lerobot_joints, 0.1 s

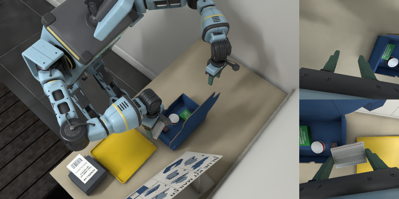R joints 121 33 -91 104 -96 86 -115, 523 -121 126, 16 2 -99, 12 -99 0, 83. L joints 136 38 -110 84 101 -79 37, 601 251 151, 9 0 -100, -10 -99 -1, 50. Torso joints 386. Base. Camera 822 -627 1330, -29 43 -86, 80 60 3
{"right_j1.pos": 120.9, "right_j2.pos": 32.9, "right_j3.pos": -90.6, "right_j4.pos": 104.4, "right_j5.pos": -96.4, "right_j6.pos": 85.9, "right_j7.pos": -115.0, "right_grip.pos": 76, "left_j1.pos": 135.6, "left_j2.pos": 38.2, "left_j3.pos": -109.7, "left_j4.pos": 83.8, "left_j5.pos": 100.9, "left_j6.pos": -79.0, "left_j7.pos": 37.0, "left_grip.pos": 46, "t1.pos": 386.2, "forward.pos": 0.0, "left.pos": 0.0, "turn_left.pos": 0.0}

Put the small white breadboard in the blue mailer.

{"right_j1.pos": 120.4, "right_j2.pos": 21.9, "right_j3.pos": -90.5, "right_j4.pos": 90.9, "right_j5.pos": -97.5, "right_j6.pos": 86.3, "right_j7.pos": -110.5, "right_grip.pos": 71, "left_j1.pos": 135.5, "left_j2.pos": 38.3, "left_j3.pos": -109.8, "left_j4.pos": 83.8, "left_j5.pos": 100.9, "left_j6.pos": -79.0, "left_j7.pos": 37.0, "left_grip.pos": 46, "t1.pos": 386.2, "forward.pos": -0.1, "left.pos": 0.0, "turn_left.pos": 0.0}
